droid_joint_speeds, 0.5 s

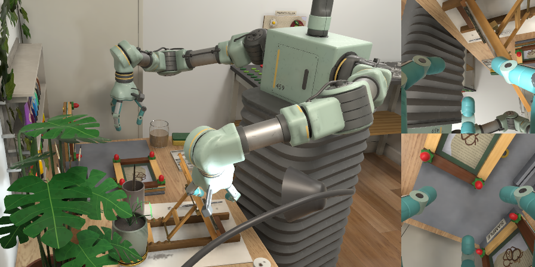R joints 54 56 -42 99 126 -140 105, 479 -394 190, 1 0 -100, 94 -34 1, 81, tips 0 -49 146, 42 24 147, -42 24 146. L joints 99 29 -119 64 -65 106 -26, 506 156 235, -49 -45 -75, 87 -35 -36, 61, tips 0 39 147, 33 -19 146, -33 -19 146. Torso joints 403. Base. Camera 1058 807 763, -55 -72 -42, -81 58 6

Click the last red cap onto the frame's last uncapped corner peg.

[0.17, 0.11, -0.15, 0.17, 0.20, -0.01, 0.17, 0.43, 0.000, 0.000, 0.000, 0.000, 0.000, 0.000, 0.000, 0.000, 0.000, 0.00, 0.00, 0.00, 0.00, 0.00, 0.00, 0.00, 0.57, 0.000, 0.000, 0.000, 0.000, 0.000, 0.000, 0.000, 0.000, 0.000, 0.000, 0.000, 0.000, 0.000]
